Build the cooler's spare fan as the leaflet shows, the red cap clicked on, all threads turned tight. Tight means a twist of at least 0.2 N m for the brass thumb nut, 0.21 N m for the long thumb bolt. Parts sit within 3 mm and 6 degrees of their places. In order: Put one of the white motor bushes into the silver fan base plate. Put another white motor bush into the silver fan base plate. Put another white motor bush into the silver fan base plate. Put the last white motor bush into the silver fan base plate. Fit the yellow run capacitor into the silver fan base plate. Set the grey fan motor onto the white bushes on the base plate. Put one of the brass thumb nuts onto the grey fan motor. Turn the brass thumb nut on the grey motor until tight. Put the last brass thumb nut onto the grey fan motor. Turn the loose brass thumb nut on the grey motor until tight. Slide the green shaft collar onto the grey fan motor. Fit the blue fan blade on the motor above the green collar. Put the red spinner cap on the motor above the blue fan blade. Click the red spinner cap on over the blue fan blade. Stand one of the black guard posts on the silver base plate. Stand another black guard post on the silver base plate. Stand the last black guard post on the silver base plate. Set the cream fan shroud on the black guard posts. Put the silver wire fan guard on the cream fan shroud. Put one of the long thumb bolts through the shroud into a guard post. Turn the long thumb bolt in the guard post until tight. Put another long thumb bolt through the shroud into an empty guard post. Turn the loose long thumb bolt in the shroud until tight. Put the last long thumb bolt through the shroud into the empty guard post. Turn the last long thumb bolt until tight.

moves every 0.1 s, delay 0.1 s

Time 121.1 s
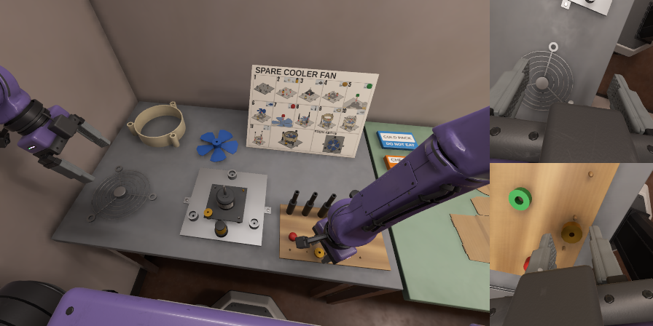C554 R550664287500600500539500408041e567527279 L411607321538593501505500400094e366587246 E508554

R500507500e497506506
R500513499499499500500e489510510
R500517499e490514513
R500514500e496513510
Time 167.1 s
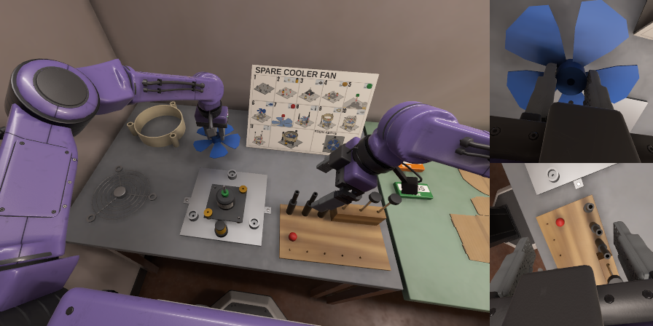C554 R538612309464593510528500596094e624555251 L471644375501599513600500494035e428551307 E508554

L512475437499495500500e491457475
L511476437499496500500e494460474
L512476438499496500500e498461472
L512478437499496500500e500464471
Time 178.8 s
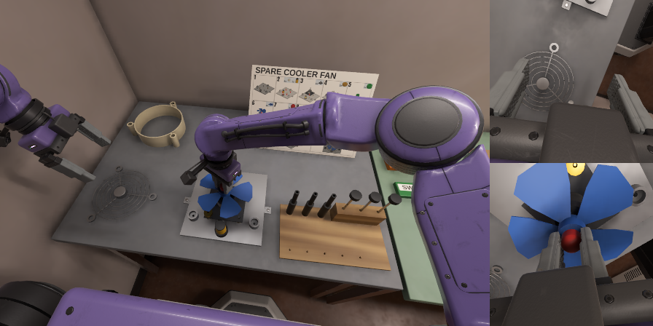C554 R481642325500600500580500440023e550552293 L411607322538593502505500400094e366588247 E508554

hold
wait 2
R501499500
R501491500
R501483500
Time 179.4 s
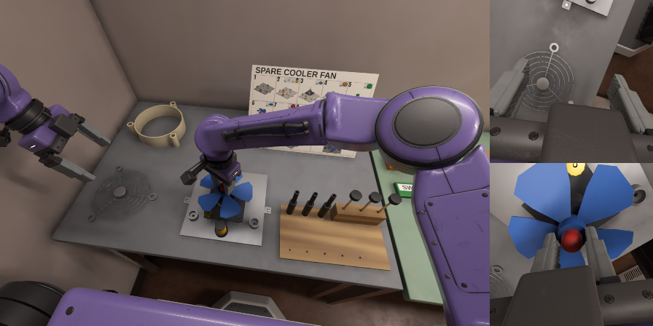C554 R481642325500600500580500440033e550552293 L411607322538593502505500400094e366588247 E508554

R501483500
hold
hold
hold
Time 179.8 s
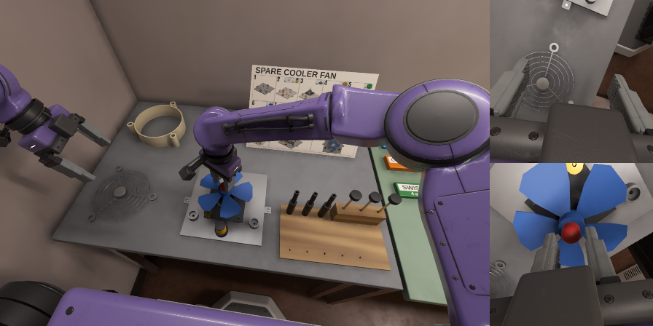C554 R481637325500600500580500440033e551549292 L411607322538593502505500400094e366588247 E508554

R500500500500500500467
hold
hold
hold
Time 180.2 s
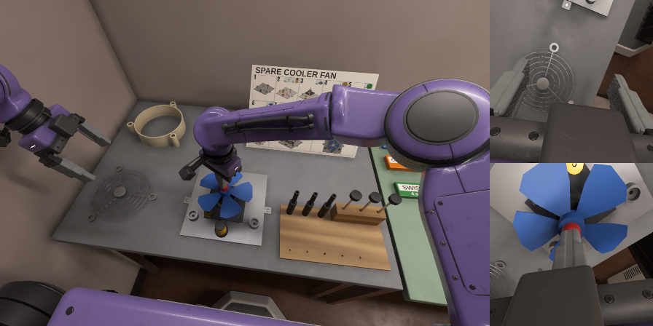C554 R481637325500600500580500440000e551549292 L411607322538593502505500400094e366588247 E508554

R500501500
R500503500
R501506500
R501507500
R501508500
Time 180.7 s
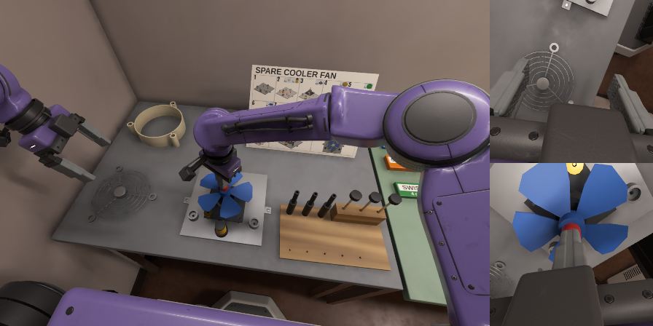C554 R481638325500600500580500440000e551549292 L411607322538593502505500400094e366588247 E508554

R501510500
R501513500
R501515500
R500516500
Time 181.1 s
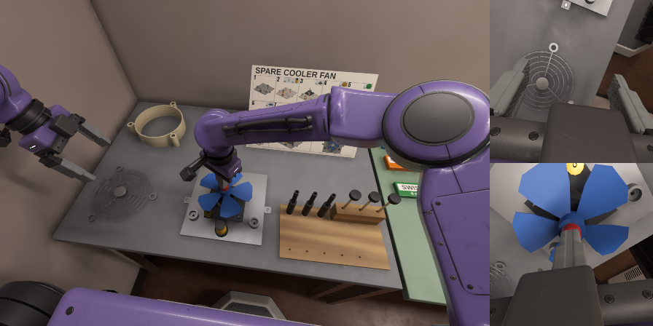C554 R481639326499600501580501440000e551549293 L411607322538593502505500400094e366588248 E508554

hold
hold
hold
R500507500e501506502
R500499500498500499533
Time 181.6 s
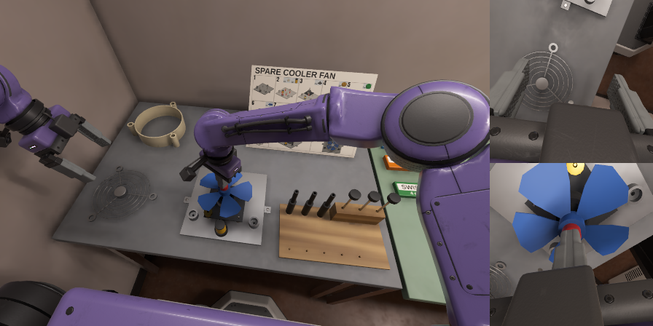C554 R481639326499600502580501440000e550549293 L411607322538593502505500400094e366588248 E508554

R500498500
hold
R500498499
R501500499
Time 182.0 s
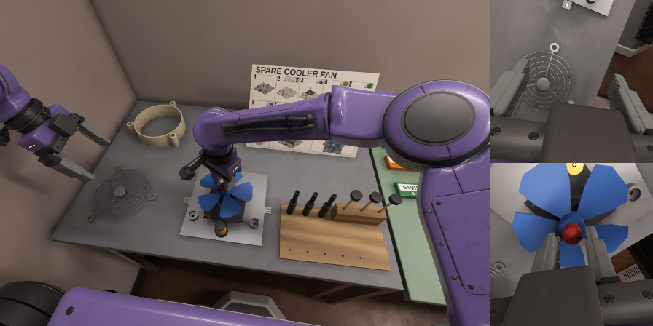C554 R481638325500600500580500440033e551549292 L411607322538593501505500400094e366587247 E508554

R501508500
R501516501
R500515501
hold
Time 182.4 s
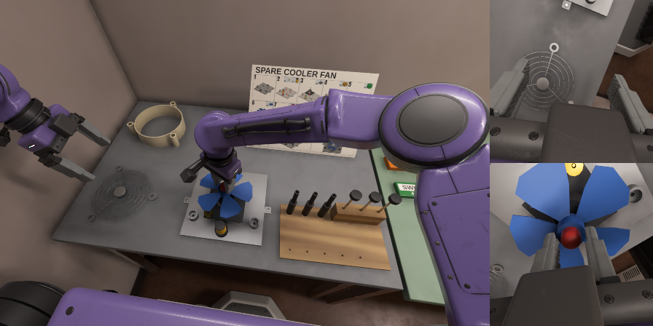C554 R482641325500600500580500440033e550550292 L411607322538593502505500400094e366587247 E508554

hold
R500500499
R500500499500500500481
hold
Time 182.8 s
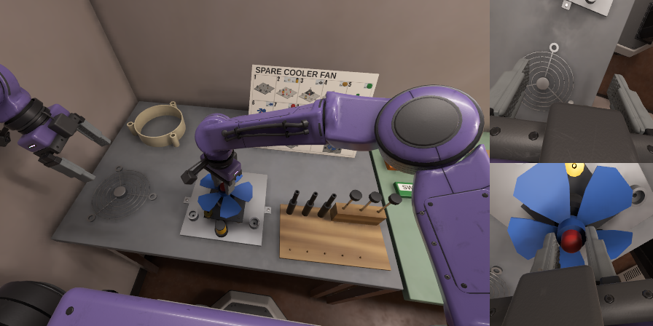C554 R481642325500600500580500440033e550551293 L411607322538593502505500400094e366587247 E508554

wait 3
R501499500
hold
R501498500
hold
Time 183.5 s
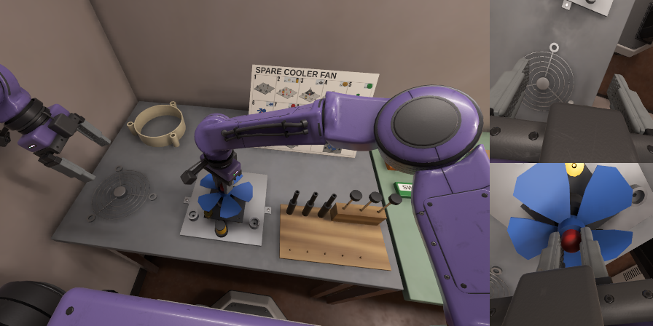C554 R482642325501600499580499440023e550551293 L411607322538593502505500400094e366587247 E508554

hold
R501500500
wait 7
R501500500500500500510
hold
hold
hold
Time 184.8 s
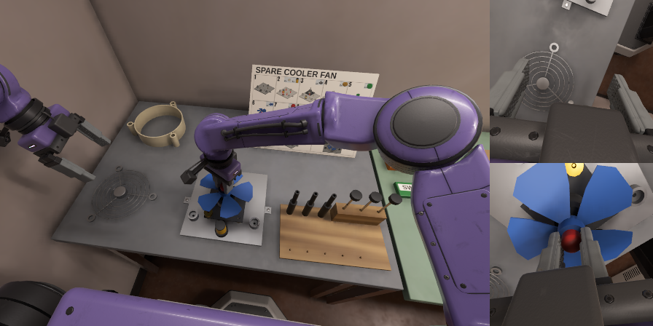C554 R482642325501600499580499440023e550551293 L411607322538593502505500400094e366588247 E508554

hold
hold
R500497500
R500487500501499501500
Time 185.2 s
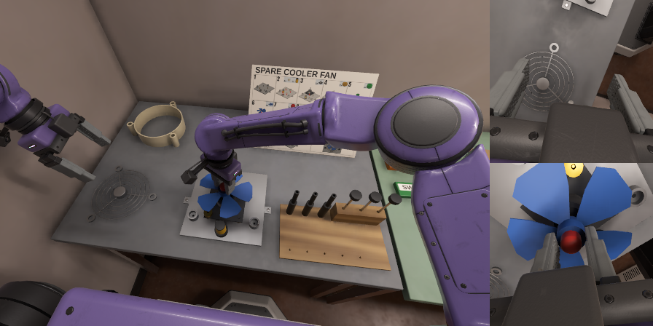C554 R482642325501600499580499440033e550551293 L411607322538593502505500400094e366588247 E508554

R505477499501498501500
R520473497500494501500
R537475495500490500500e539483494
R551483494500486500500e552487493
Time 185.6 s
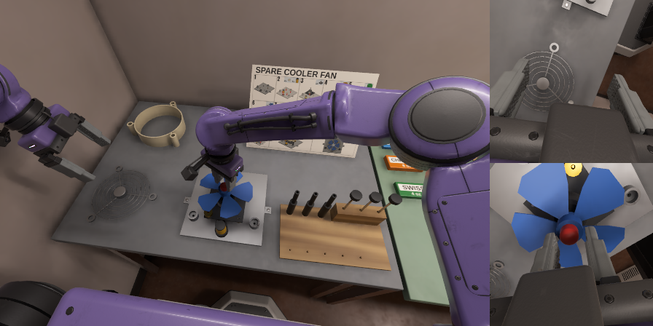C554 R484636325500600500581500442033e553547291 L411607322538593502505500400094e366588247 E508554

R558490493500483500494e557493492
R561495493499481500500e558497489
R562498492499480499500e557501486
R561500492499480499500e556504483
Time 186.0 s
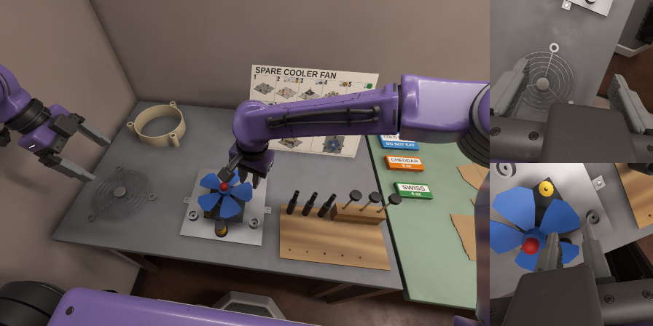C554 R502631323499600501591501458027e573543289 L411607322538593502505500400094e366588247 E508554

R560501492500481499500e553506480
R555503493500484499500e548508479
R548506494500488499500
R534509496499492499500
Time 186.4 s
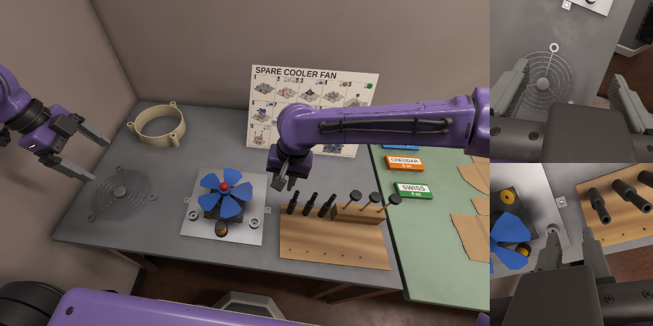C554 R524631321499600501598501481027e592545282 L411607322538593502505500400094e366588247 E508554

R521511498499495499500
R509508499
hold
R501501500500500500500
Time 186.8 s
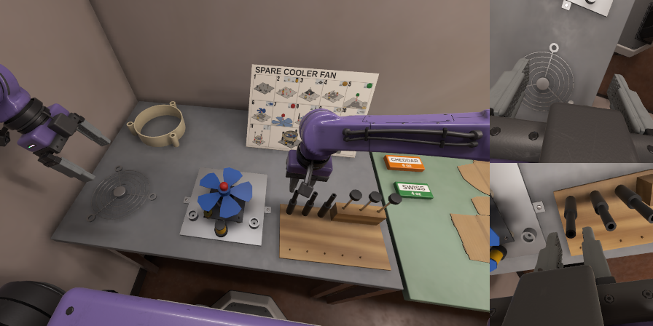C554 R533634320500600500599500488027e599547279 L411606322538593502505500400094e366587247 E508554

hold
hold
R499507499
R498515499
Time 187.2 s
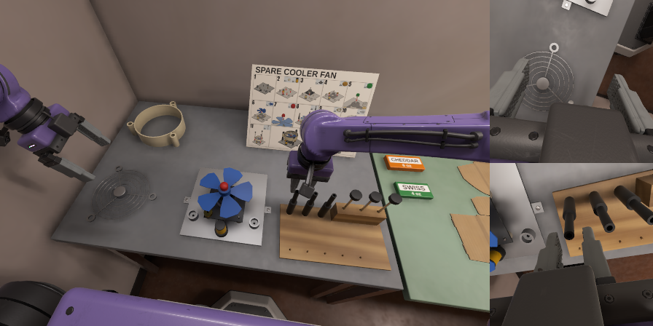C554 R533634320500600500599500488027e599547279 L411606322538593502505500400094e366587247 E508554

R497523499
R498524500e498513508
R499522500
R500517500
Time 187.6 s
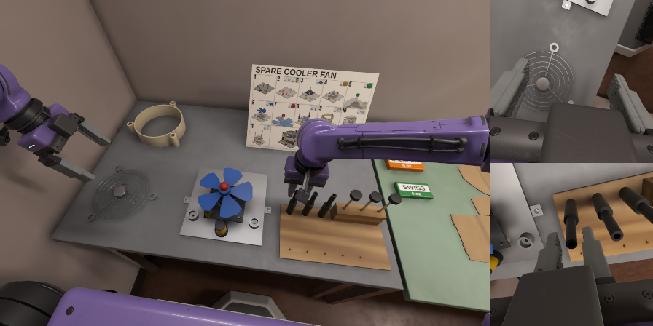C554 R533641319500600500599500488027e598550281 L411606322538593502505500400094e366587247 E508554

hold
R500504500
hold
R500500499500500500473
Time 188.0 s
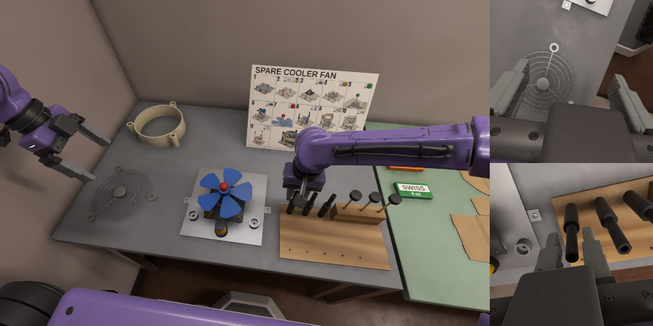C554 R532645319500600500599500488027e598553282 L411607322538593502505500400094e366588247 E508554

hold
hold
hold
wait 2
Re504508500
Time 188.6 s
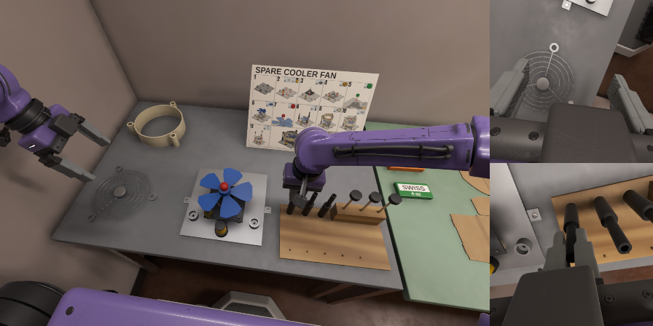C554 R532645319500600500599500488012e598553282 L411607322538593502505500400094e366588247 E508554

Re511520499
Re515532499
Re516537498
Re515538497
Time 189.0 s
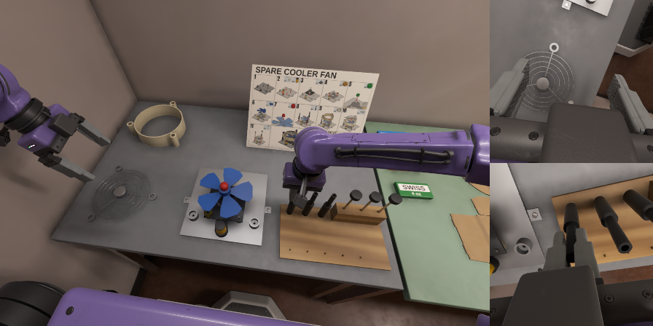C554 R532645319500600500599500488012e601558282 L411606322538593502505500400094e366587247 E508554

Re511538497
R500498500e508534497
R500489500e507519496
R500476500e504501497
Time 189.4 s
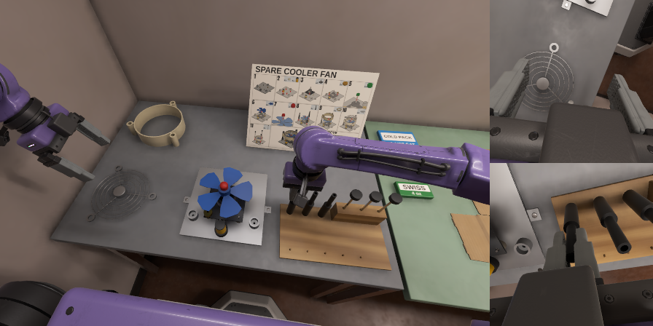C554 R532644319500600500599500488012e605571281 L411606322538593502505500400094e366587247 E508554

R500460500e502482497
R498448500e499473498
R491442498e494467500
R480443496e488467504
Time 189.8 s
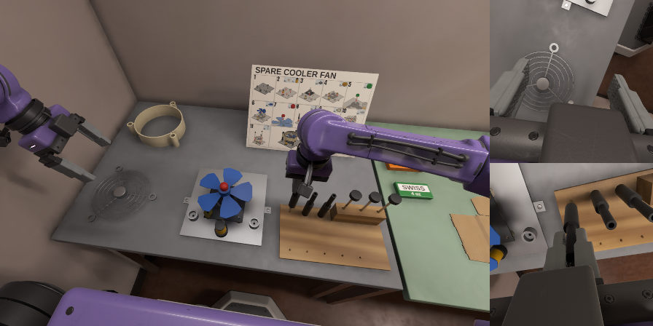C554 R532631319500600500599500488012e606569280 L411607322538593502505500400094e366588247 E508554

R465453493e476470512
R453464490e466475518
R444478488e458479521
R440487488e454484521
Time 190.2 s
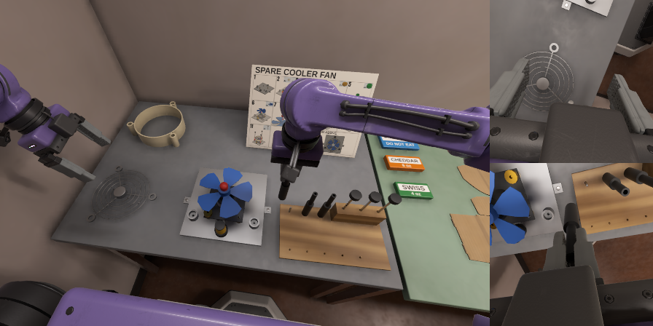C554 R520614317500600500599500488012e599558283 L411607322538593502505500400094e366587247 E508554

R438494488e450488520
R437496488e448491518
R437497487e448492514
R437497487e445494511
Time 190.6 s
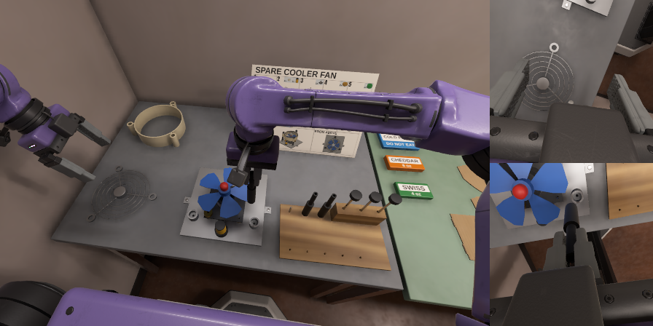C554 R498612312501600500599499488012e581553290 L411607322538593502505500400094e366588247 E508554

R437497488e444497507
R437497491e442499504
R437497496e441501500
R439499502e441505497
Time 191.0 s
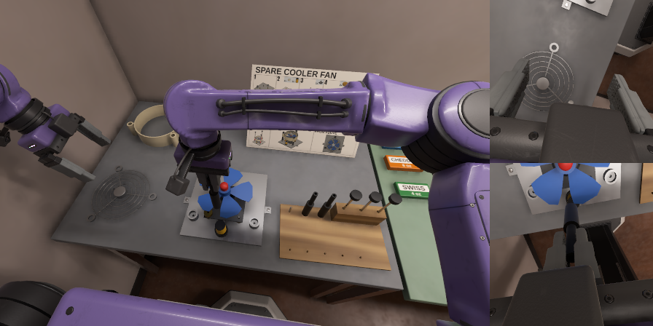C554 R475611308501600500599499488012e560551293 L411607322538593502505500400094e366588247 E508554

R449511513e447515497
R461526521e460525498
R477543521e475534502
R489554514e486538505
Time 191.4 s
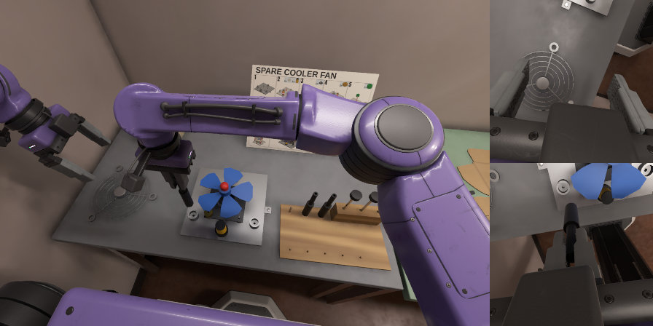C554 R458616312501600499599499488012e541555292 L411607322538593502505500400094e366588247 E508554

R497556507501500501500e496534505
R500550503e498529504
R501538501
R501526500
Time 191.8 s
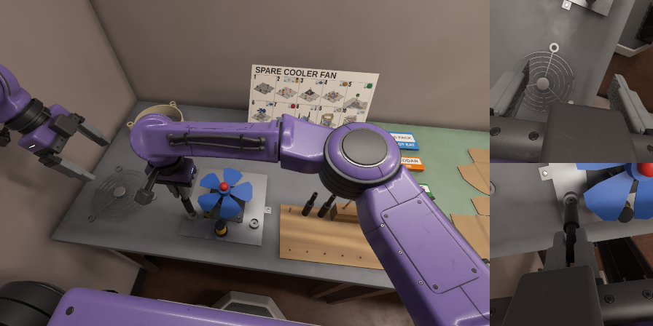C554 R455634314500600500599500488012e536567293 L411607322538593502505500400094e366587247 E508554

R501514500
R500506500
hold
hold
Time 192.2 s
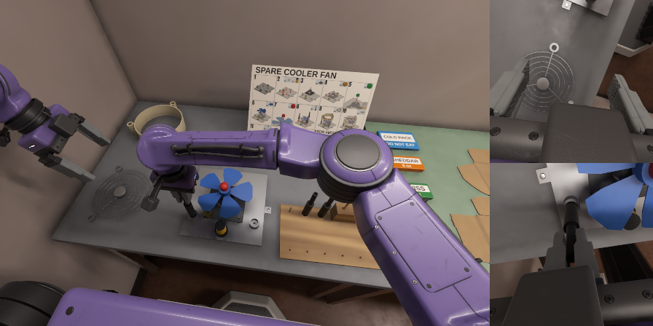C554 R456639314500600500599500488012e536570293 L411607322538593502505500400094e366587247 E508554

hold
R501500500
hold
R501502500
R501504500
R500505500
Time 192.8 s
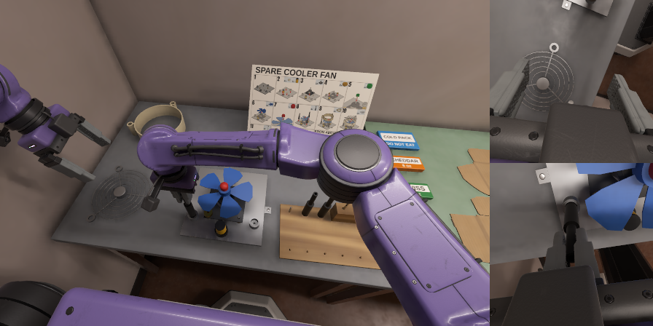C554 R456640314500600500599500488012e536570293 L411607322538593502505500400094e366587247 E508554

R500505500
R500505500
R500500500
hold
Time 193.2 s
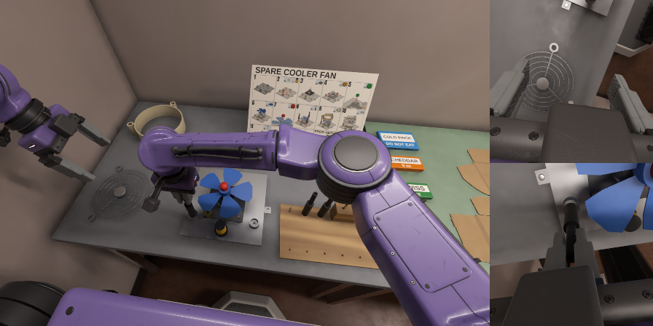C554 R456641314500600500599500488012e536571294 L411607322538593502505500400094e366588248 E508554

hold
hold
hold
hold
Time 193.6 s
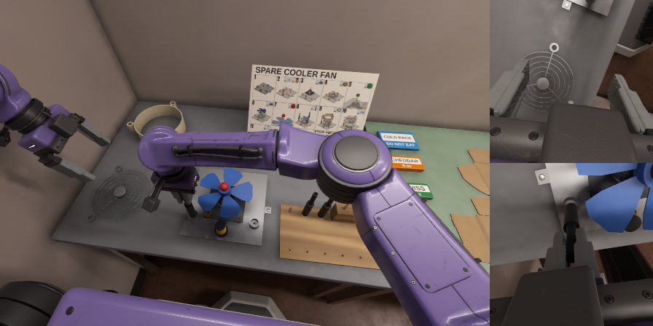C554 R456641314500600500599500488012e536571293 L411607322538593502505500400094e366587247 E508554

hold
hold
R500500501
R499500501
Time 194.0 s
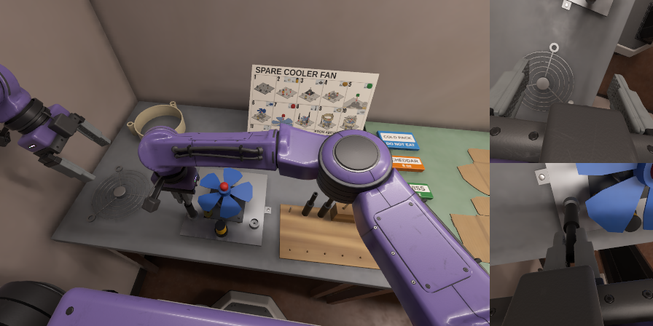C554 R456641314500600500599500488012e536571293 L411607322538593502505500400094e366587247 E508554

R499500500
R499500498
hold
R501500498
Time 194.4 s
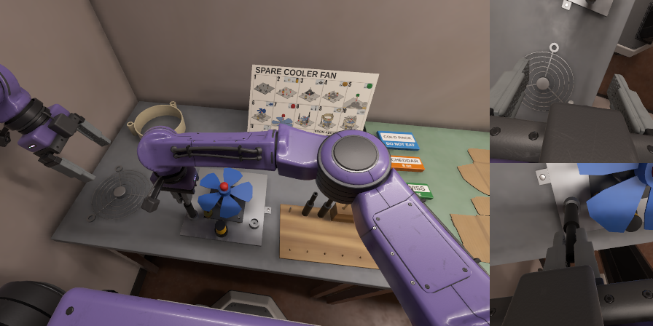C554 R455641314500600500599500488012e536571293 L411607322538593502505500400094e366587247 E508554

R502500499
hold
R502500501
hold
